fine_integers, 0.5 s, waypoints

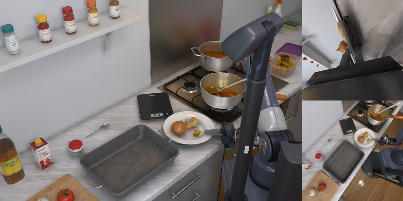R 285 231 37, 35 90 -26, -10 -24 -97, 18. Camera -913 396 1097, 81 6 -59, 6 -100 -3
28459,23090,3674,-18109,3450,-2606,1760

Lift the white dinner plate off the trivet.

28664,23530,3922,-18020,3471,-2609,1766
